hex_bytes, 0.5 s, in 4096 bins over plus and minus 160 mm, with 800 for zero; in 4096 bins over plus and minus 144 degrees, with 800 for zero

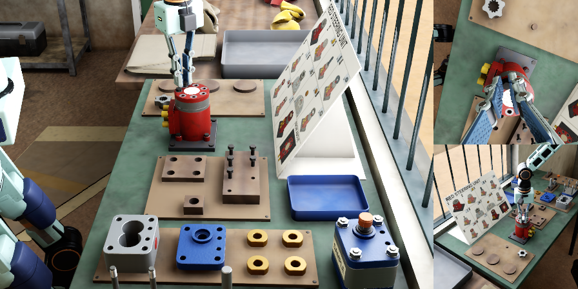R -93 558 1187, 0 100 0, 84 0 54, 12. Base. Camera 1527, -1 53 85, 100 2 0

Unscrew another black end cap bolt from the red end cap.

7D5843803803801B82CD7800800800
